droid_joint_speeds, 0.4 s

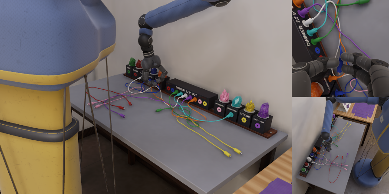R joints 77 30 -111 103 -75 -31 39, 694 -183 96, 18 -21 -96, -56 78 -28, 3, tips 0 -14 159, 15 10 161, -15 13 160. Torso joints 919. Base. Camera -837 -649 723, 86 30 -41, 34 -94 2

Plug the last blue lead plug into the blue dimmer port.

[0.24, -0.28, -0.44, -0.34, 0.03, 0.62, 1.43, 1.00, 0.000, 0.005, -0.004, 0.000, -0.005, -0.004, 0.000, -0.005, -0.004, 0.001, 0.000, 0.000, 0.000]
